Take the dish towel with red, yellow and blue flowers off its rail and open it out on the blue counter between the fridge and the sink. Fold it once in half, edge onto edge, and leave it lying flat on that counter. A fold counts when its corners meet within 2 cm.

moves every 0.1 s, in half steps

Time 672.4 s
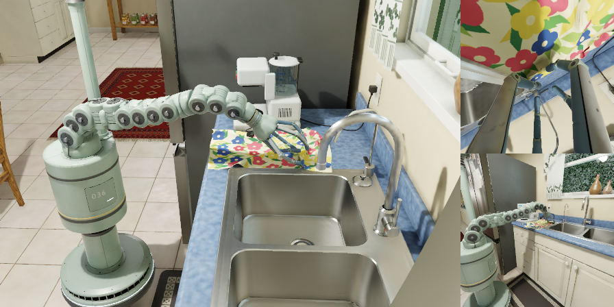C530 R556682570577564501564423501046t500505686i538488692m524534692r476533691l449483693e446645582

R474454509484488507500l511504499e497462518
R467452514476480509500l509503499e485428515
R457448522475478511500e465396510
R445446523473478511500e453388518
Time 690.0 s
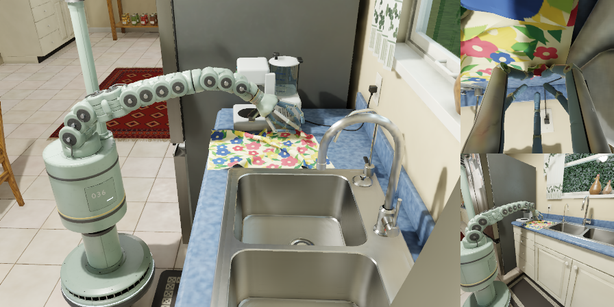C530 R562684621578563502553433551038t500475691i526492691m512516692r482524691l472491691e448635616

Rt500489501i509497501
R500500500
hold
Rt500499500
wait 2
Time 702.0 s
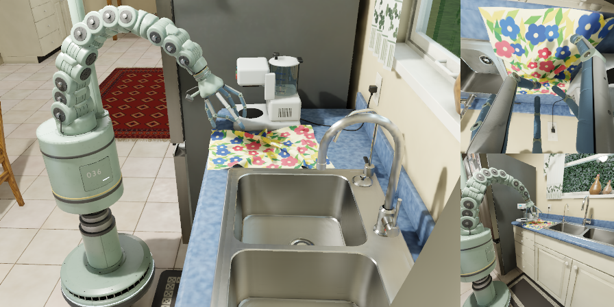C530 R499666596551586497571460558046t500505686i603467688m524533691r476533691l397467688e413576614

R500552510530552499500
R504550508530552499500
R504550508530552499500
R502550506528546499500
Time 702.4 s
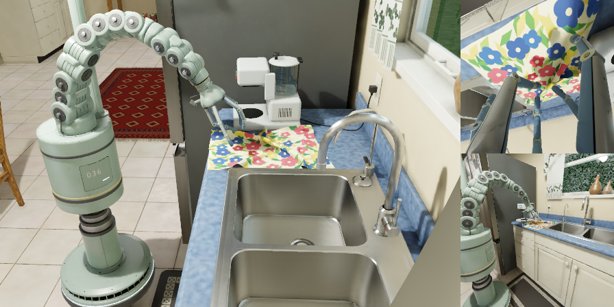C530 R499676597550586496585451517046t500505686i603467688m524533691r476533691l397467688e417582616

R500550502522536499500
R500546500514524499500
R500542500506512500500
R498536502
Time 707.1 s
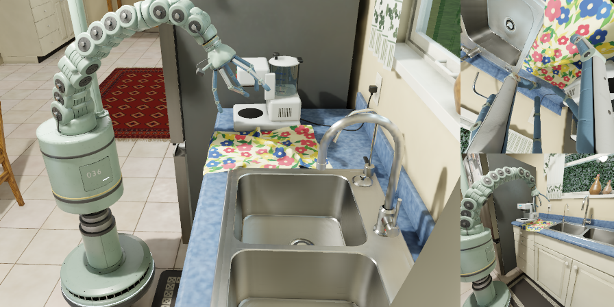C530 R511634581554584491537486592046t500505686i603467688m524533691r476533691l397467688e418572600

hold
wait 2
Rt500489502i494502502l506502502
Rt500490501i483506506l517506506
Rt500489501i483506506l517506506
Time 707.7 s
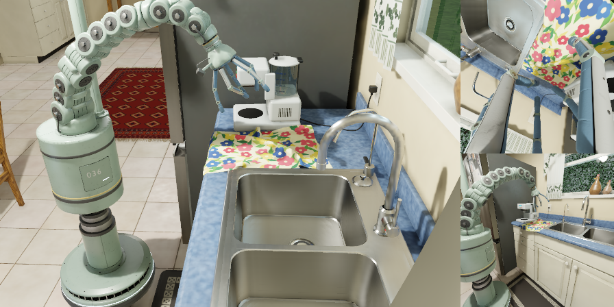C530 R511634582554584491537486592045t500496688i595469691m524533691r476533691l405469691e418572600

Rt500487502i483506505l517506505
Rt500486503i483506504l517506504
Rt500485502i482506503l518506503
Rt500486502i484505502l516505502
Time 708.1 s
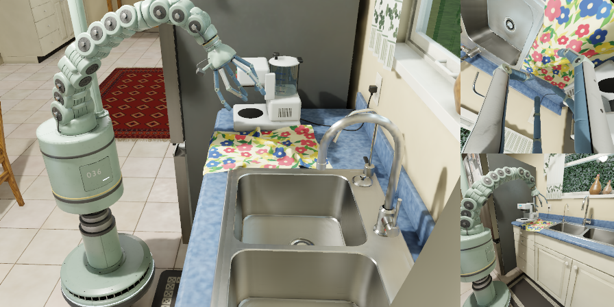C530 R511634582554584491537486592057t500479690i571477697m524533691r476533691l429477697e418572600

Rt500486501i488504501l512504501
Rt500485501i491503500l509503500
Ri493502499l507502499
Ri495502499l505502499
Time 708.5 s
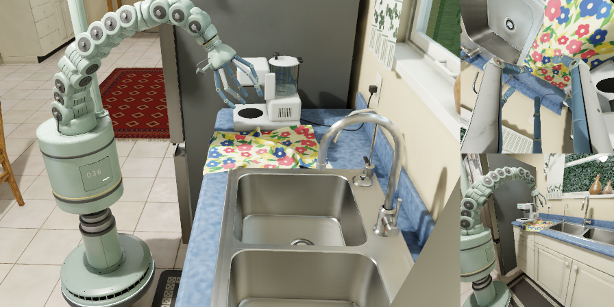C530 R511634582554584491537486592069t500460692i557481698m524533691r476533691l443481698e418572600

Ri495502499l505502499
Ri495502498l505502498
Ri495502498l505502498
Ri495502498l505502498
R500500498i494502498l506502498
Ri494502498l506502498
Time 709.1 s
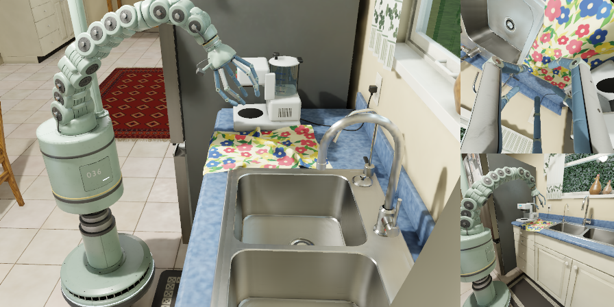C530 R511634581554584491537486592070t500459692i545485694m524533691r476533691l455485694e418572600

Ri494502498l506502498
Ri495501498l505502498
hold
hold
R523528487494496492500t500502500i498501500m499498500r501499500l502501500
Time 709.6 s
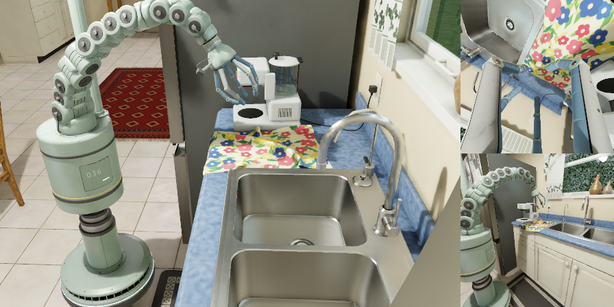C530 R511635581554583491537486592070t500459692i539487691m524533691r476533691l461487691e418572600

R547558474489492485500t500509498i488504498m493490498r507491498l511504498
R560574469487492483500t500503500i498501500m499498500r501499500l502501500
R558574469487492481500t500506499i492502499m495494499r505494499l508503499
R558572469485492479500t500497501i504499501m503504501r498503501l496499501
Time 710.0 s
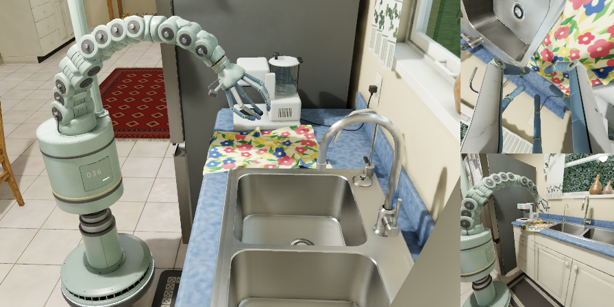C530 R524648575565575488530490595055t500466691i531490691m519527691r480527690l469490691e423580598

R558576467485492479500
R560574467485492479500m503504501
R560572467485492479500e533574478
R560576467485492481500e531584473
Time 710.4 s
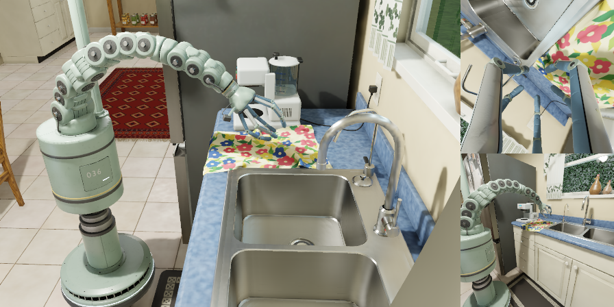C530 R537663568575565485523497597064t500462692i536488691m522531692r478531691l464488691e430593594

R556570469487492481500
R535546482
R514516493496498494500
R502502500498500496500
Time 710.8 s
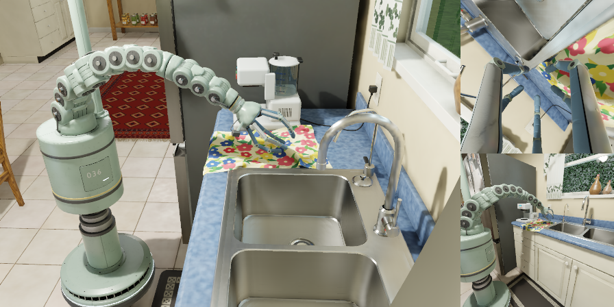C530 R543670564579559484520500598064t500462692i536488692m523531692r478531691l464488691e434604590

hold
hold
hold
R535510490
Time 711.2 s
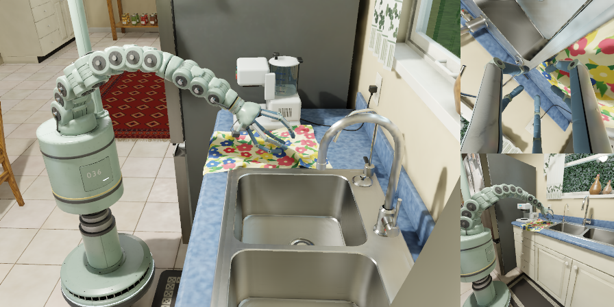C530 R544670564580558484520500598064t500462692i536488692m523531692r478531691l464488691e434605590

R567520479
R574530469500502500500
R557526473500504500500
R539526482
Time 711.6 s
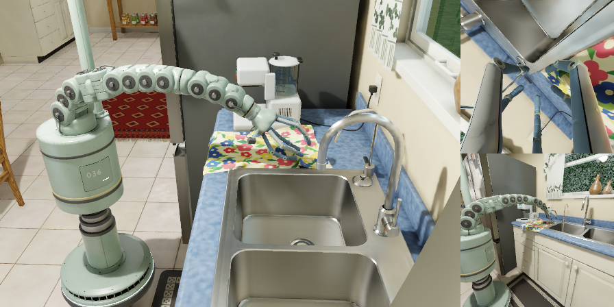C530 R557676559579560483521500598064t500462692i536488692m523531692r478531691l464488691e444619584

R522530491
R508526496
R506524500
R504526500
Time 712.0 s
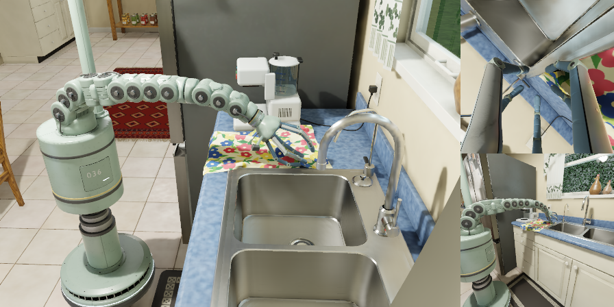C530 R560681558579559483521500598064t500462692i536488692m523531692r478531691l464488691e447627583

R504524500
R502518500
hold
hold
hold
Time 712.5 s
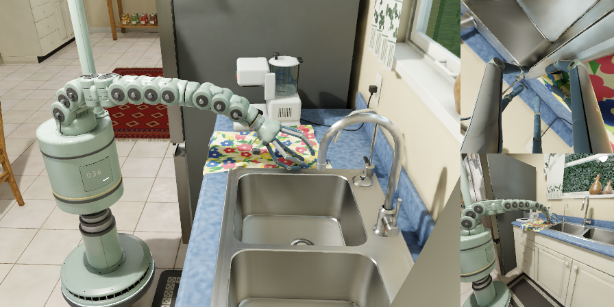C530 R560684558579559483521500598064t500462692i536488692m523531692r478531691l464488691e447630583

R498504502t500502500i498501500m499498500r501499500l502501500
R498506504t500506500i495502500m497496500r503496500l505502500
R498506506m497496500
R498504506t500506500i495502500m497496500r503497500l505502500
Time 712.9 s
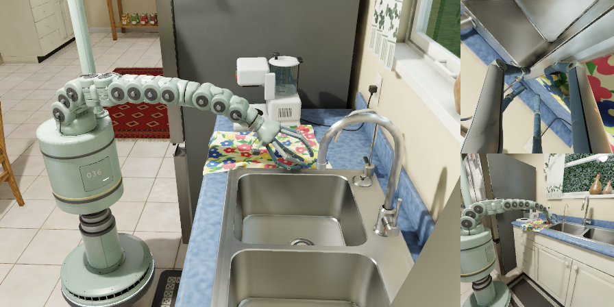C530 R560685558579559483521500598055t500467692i532490691m520527692r480527691l468490691e447629583

R496502506t500506500i495502500m497496500r502497500l505502500
R498502506t500506500i495502500m497496500r502497500l505502500
R498504504t500506500i495502500m497496500r502497500l505502500
R498504504t500505500i495502500m497496500r502497500l505502500
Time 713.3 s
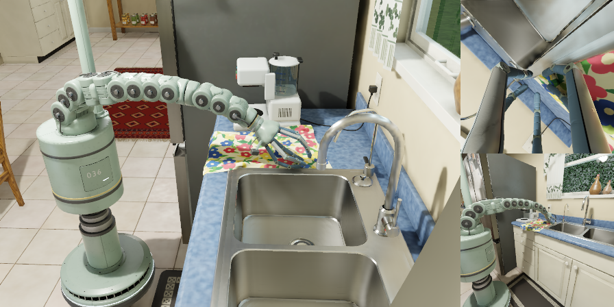C530 R559686560579559483521500598042t500475692i525492691m516522692r483524691l474492691e447628584

R496504504t500505500i495502500m497496500r502497500l505502500
R496504506t500505500i495502500m497496500r502497500l505502500
R498504506t500505500i495502500m497496500r502497500l505502500
R498504504t500505500i495502500m497496500r502497500l505502500
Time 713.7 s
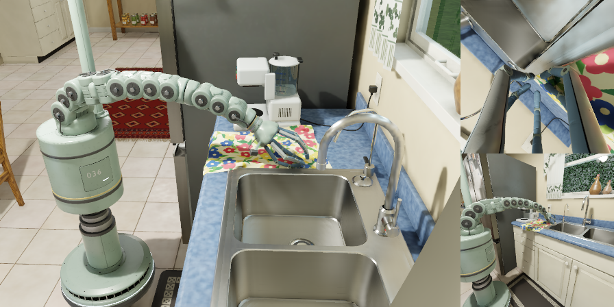C530 R558687561579559483521500598030t500482692i519494691m513517692r485520691l481494691e446627585

R498504504t500505500i495502500m497496500r502497500l505502500
R496504504t500505500i495502500m497496500r502497500l505502500
R496506506t500505500i495502500m497496500r502497500l505502500
R496508506t500505500i495502500m497496500r502497501l505502500
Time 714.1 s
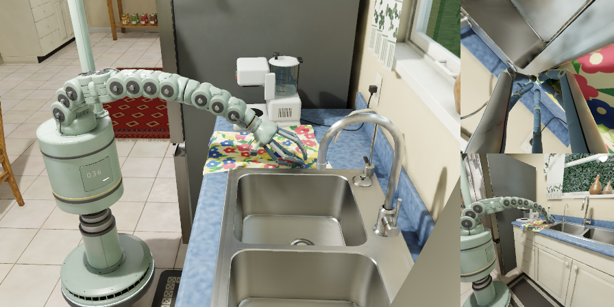C530 R558687562579559483521500598019t500489692i512496692m509512692r488516691l487496691e446626586

R498506506t500505500i495502500m497496500r502497501l505502500
R498504506t500505500i495502500m497496500r503496500l505502500
R498504506t500506500i495502500m497496500r504495500l505502500
R498504506t500507499i494502499m497496499r503495499l506502499
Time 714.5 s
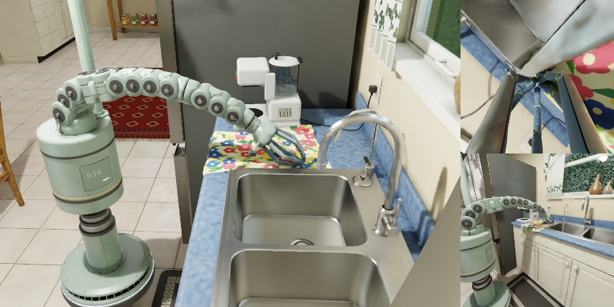C530 R557689563579559483521500598008t500493693i508497693m506508692r491512692l491497692e446626587

R498504504t500508499i493502499m496495500r503495500l507502499
R498502502i492503499r503496500l508503499
R498502502t500508498i491503498m496495499r503496500
Ri490503497m495493498r504495499l509503497
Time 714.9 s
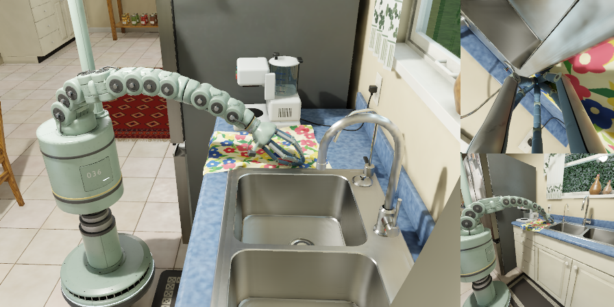C530 R557689563579559483521500598003t500494694i508497695m504506693r494508692l492498694e446626587

Rm495493498r504494499l509503497
Rt500507497r505494499
Rr505493499
Rr506492498
Rt500510496i488504495m494492496r506492496l511504495
Rt500520491i474508487m485480488r514480488l526508487
Rt500531484i460513476m476467477r523468477l540513476
Rt500538478i450516467m471459468r529460469l549516467
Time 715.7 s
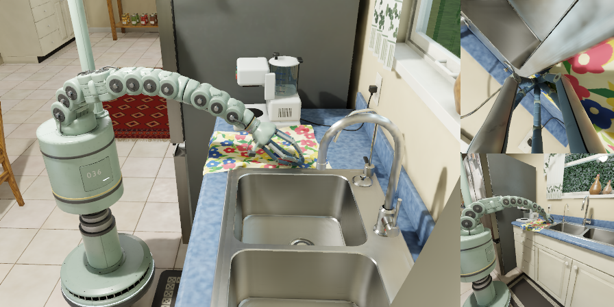C530 R557689563579559483521500598000t500497693i506498694m503504693r496505693l494498694e446626587

Rt500537478i451516467m471460468r528461469
Rt500493498i497501497m499499497r496506499l495498499
Rt500493498l493498499
Rt500493498m498498497r496506499l493498499
Rt500491500i493502496m496495496r496506499l493498499
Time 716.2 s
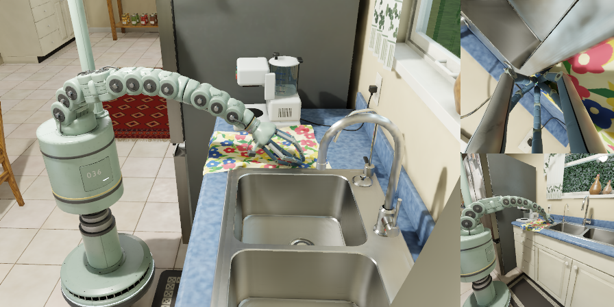C530 R557689563579559483521500598007t500490691i508497693m504505691r492510692l488496692e446626587

Rt500489501i493502496m496494496r495507500l493498499
Rt500488501i492502495m496494495r494508500l493498499
Ri492503495l492498500
Rt500496500i491503495
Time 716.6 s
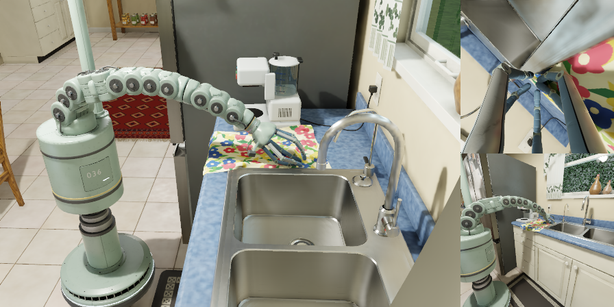C530 R557689563579559483521500598020t500476692i508497691m501501687r486519691l479493691e446626587

Ri490503495
Ri490503495
hold
hold
R488474501
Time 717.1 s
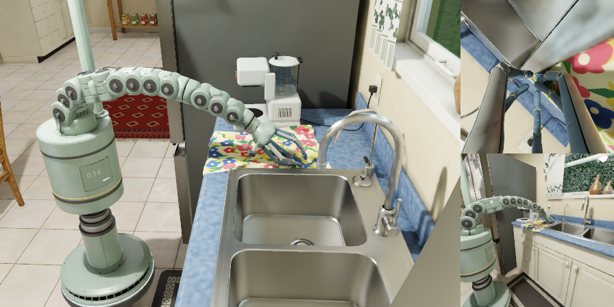C530 R556689564579559483521500598021t500475691i508497691m499499686r486520691l476492692e446626587

R478454501
R482460499
R496488500500500500500
hold
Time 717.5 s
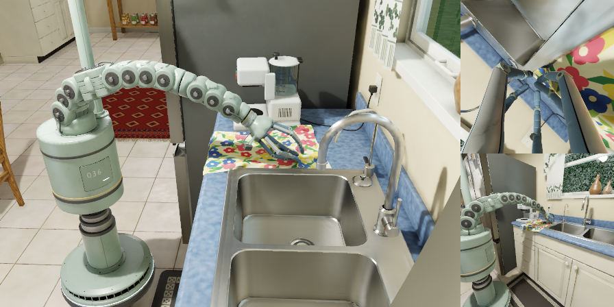C530 R554683564579559483521500598021t500475691i508497691m499499686r486520691l476492692e443619588

R500498500
hold
R498496502496496506500
R494492508491490514500
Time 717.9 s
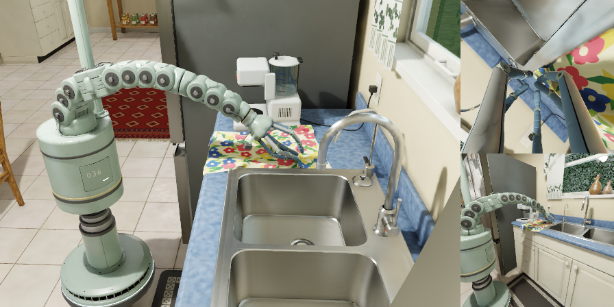C530 R553683564579560483520501598021t500475691i508497691m499499686r486520691l476492692e443618588

R489490512487484519500
R489488516487482521500
R489494512489486518500
R494498504496494510500
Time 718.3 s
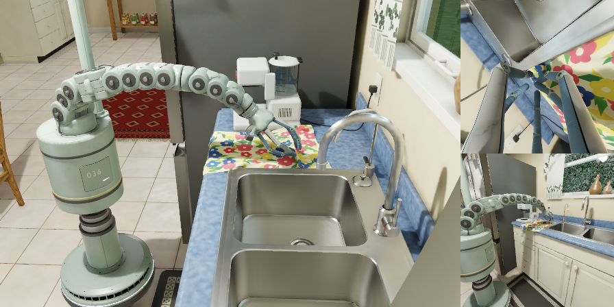C530 R550681567571569485508513599021t500475691i508497691m499499686r486520691l476492692e444617587

R498500500500498504500
R502498500
hold
Rt500487500i508497500m508512505r493509500l490497500
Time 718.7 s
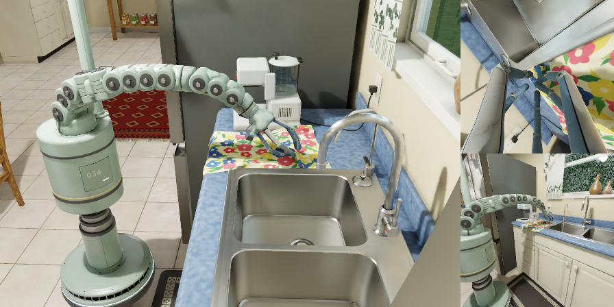C530 R550681567571569486508512599022t500474692i508497691m499499686r485520691l476492692e444618587

Ri507498499m506509502
Rt500487500i508497499m506509502r493510500l490497500
Rt500492500i510497501m506508501r493510500l489496500
Ri511496501m507510502r494508500l490497500
